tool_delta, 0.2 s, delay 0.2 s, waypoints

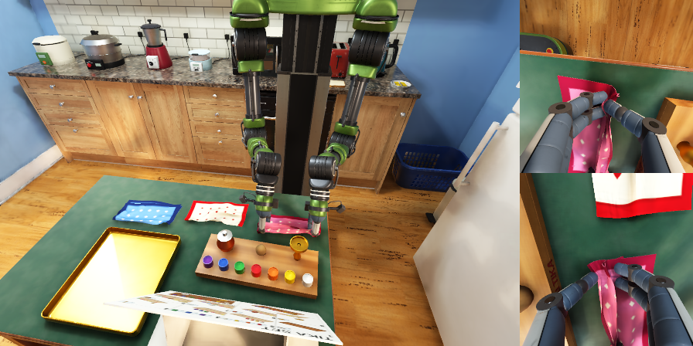R 12 714 582, 0 100 0, 16 0 99, 23, tips 0 -21 146, 12 19 147, -12 19 147. L 184 714 560, 0 100 0, -14 0 -99, 0, tips 0 5 141, 12 -7 145, -12 -7 144. Base. Camera 1534, 0 63 78, 100 0 0

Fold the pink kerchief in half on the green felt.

R500495501499500500513t500493500i500508500m500508500 L500500499501500500500t500483491i500516493m500516492 B500500500
